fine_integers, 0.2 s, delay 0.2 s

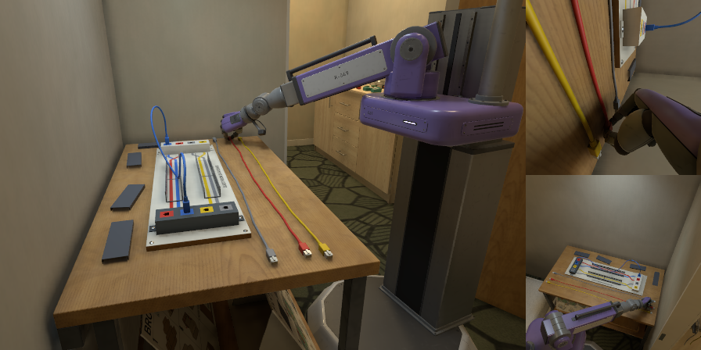R 414 -542 5, -16 -74 -66, 98 -18 -4, 0, tips 15 37 122, 16 60 122, 7 32 74, -8 28 68, -17 30 58. Base. Camera 853 762 349, -38 -86 -35, -91 41 0
41433,-54193,516,18834,16060,-8946,0,1510,3677,12165,1605,6020,12188,671,3164,7434,-795,2814,6759,-1658,3037,5835,0,0,0

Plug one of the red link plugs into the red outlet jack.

41281,-54256,1779,18574,17770,-11362,0,1712,5198,11562,1890,4635,11808,671,3164,7134,-805,2773,6540,-1640,3116,5755,17,-5,0
